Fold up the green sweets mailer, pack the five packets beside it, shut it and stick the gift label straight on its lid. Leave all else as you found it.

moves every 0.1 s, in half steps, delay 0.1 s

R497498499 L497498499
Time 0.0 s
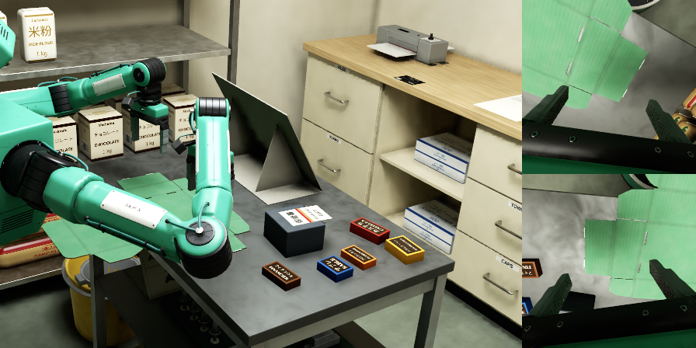C525 R480699638500600500425500567110e481684555 L431703721499600500425499566110e358686765

R497496499 L497496499
R497490499e501494504 L497490499e502492499
R498482501e501486504 L498482501e500484500
R498474501e501476502 L496474501e500476500
R496466500e501470502 L496468500e500470500
R496460500e501468504 L497462499e502466499
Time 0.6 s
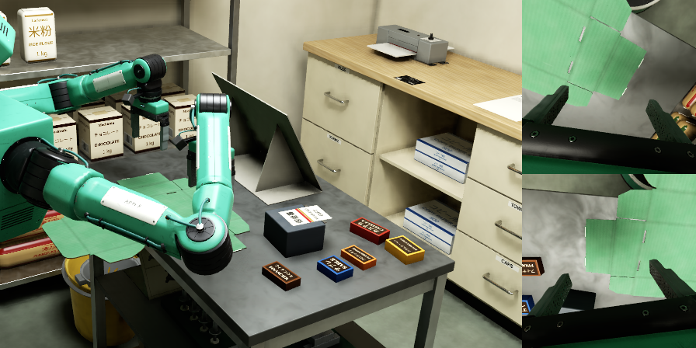C525 R480696638499600500425500567110e481681555 L431700721499600500425499566110e358683765

R497452499e502464506 L497454499e504458499
R498450501e503462507 L497450499e504456499
R496452500e502462506 L496450500e502456499
R496452500e501460504 L497452499e502458499
R497462499e501464502 L497462499e502464499
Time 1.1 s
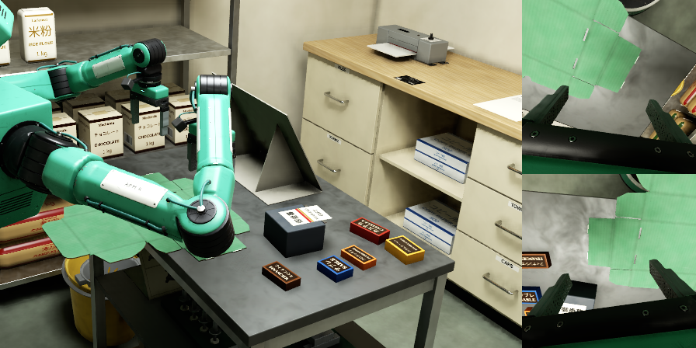C525 R480684638499600500425500567110e482671556 L431689721499600500425499566110e359672765

R498468501e501470504 L497468499e499468498
R496462501e501466504 L496462501e500464500
R496458500e501462504 L496458501e501462497
R497454499e501460502 L496456500e502460499
R497460499e501464502 L497462499e502462499
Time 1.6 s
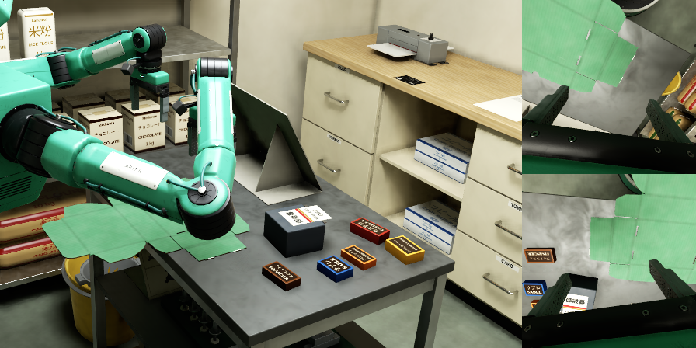C525 R480675638499600500425500567110e482661556 L431679721499600500425499566110e359663765

R497460499e501466504 L497462499e501464497
R496460500e501464504 L498460501e501464497
R496458501e501462502 L497458499e500460500
R496456500e501458504 L496456500e500456500
R497458499e501462502 L496460500e500460500
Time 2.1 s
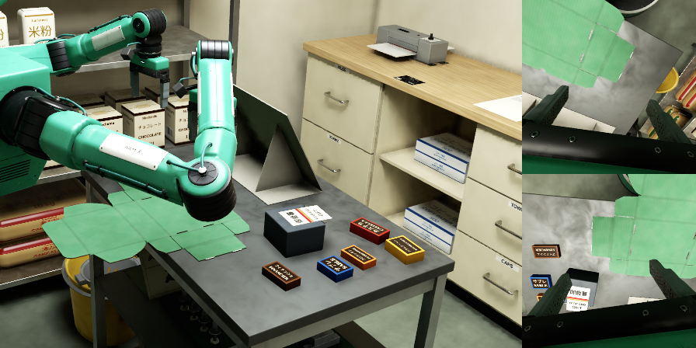C525 R480664638499600500425500567110e482651556 L431669721499600500425499566110e359653765

R497460499e501462502 L496460500e502462499
R498462501e501466504 L497462499e502466499
R496464501e501470504 L498464501e502468499
R496462500e501466504 L498462501e499464498
R496456500e501460502 L496456500e502458499
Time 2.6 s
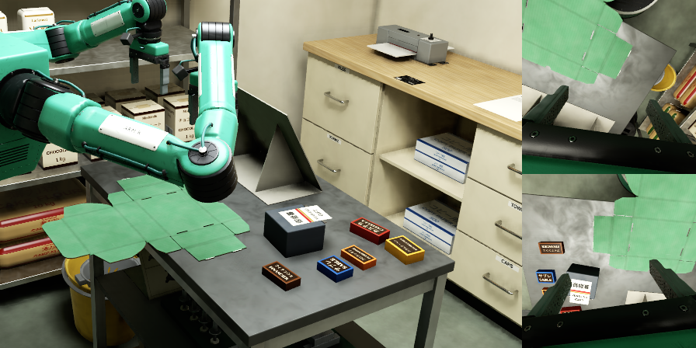C525 R480655638499600500425500567110e482641556 L431659721499600500425499566110e359643765

R496456500e501462502 L496458500e502460499
R497456499e501462504 L496458500e502460499
R497460499e501464504 L497460499e501464497
R497458499e501462504 L497458499e503458497
R496458500e501462504 L497458499e501460497
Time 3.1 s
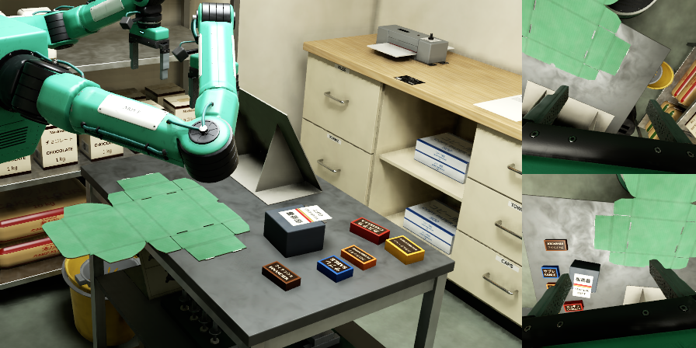C525 R480644638499600500425500567110e482631556 L431648721499600500425499566110e359632765

R496456500e501460504 L496456500e500458500
R496456501e501460504 L496456500e500458500
R496454501e501458504 L496454500e502456499
R497452499e501456504 L496454500e502456499
R497458499e501462502 L496460500e502462499
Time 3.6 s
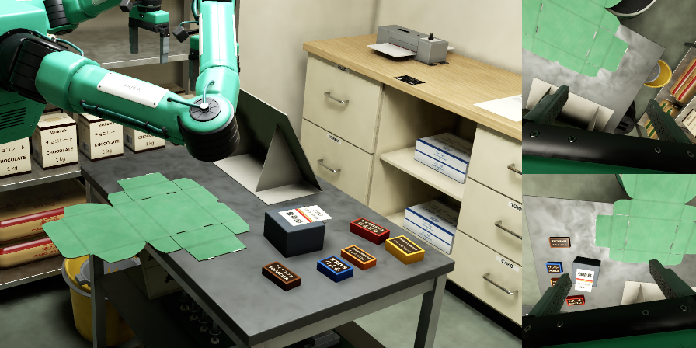C525 R480633638499600500425500567110e482620556 L431637721499600500425499566110e359621765

R496460500e501466504 L496460501e502464499
R496462500e501468504 L498462501e503464497
R496460500e501464504 L497460499e503462497
R496458500e501458502 L496458500e502458499
R496460500e501464504 L496460500e500460500
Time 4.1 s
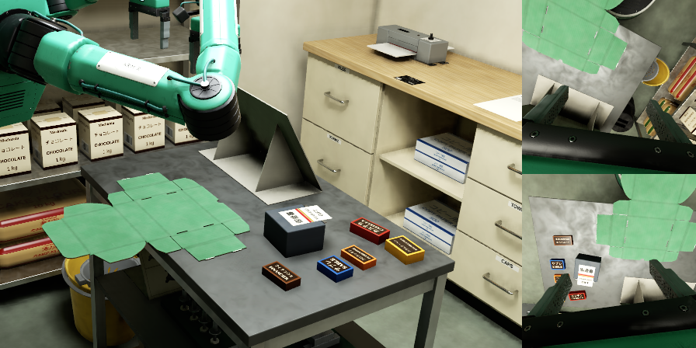C525 R480623638499600500425500567110e482609556 L431627721499600500425499566110e359611765

R497464499e500464500 L496466500e500464500
R497472499e499464498 L497472499e499468498
R497480499e499476496 L496480500
R496488500e501490502 L496488500
hold
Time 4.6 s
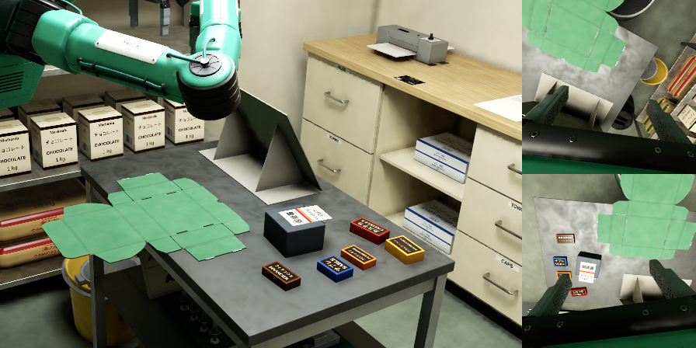C525 R480615638499600500425500567110e481600554 L431620721499600500425499566110e358603765

hold
hold
hold
hold
B499497495
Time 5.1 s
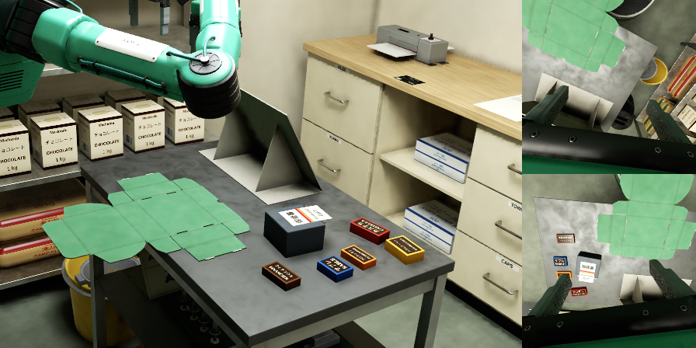C525 R480615638499600500425500567110e481600555 L431619721499600500425499566110e358602765

B496488482
L499498496 B492476464
B489466449
B487460440
B486458437
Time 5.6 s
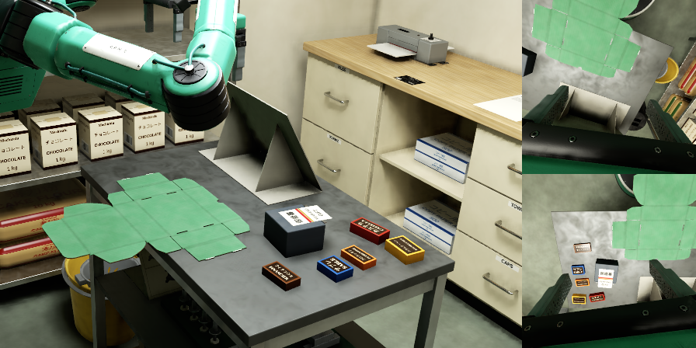C525 R485615613500600499433500575110e478599534 L446619701499600500433500574110e375602755

B487463444
B490472458
B495485476
hold
hold
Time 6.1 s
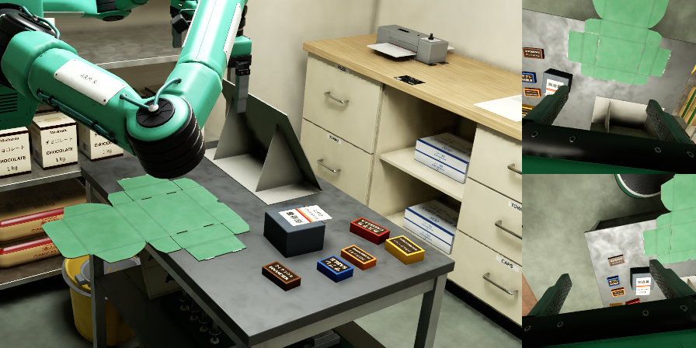C525 R488615575499600500445499584110e469600497 L462619668499600501445499584110e403602732

hold
hold
hold
hold
hold
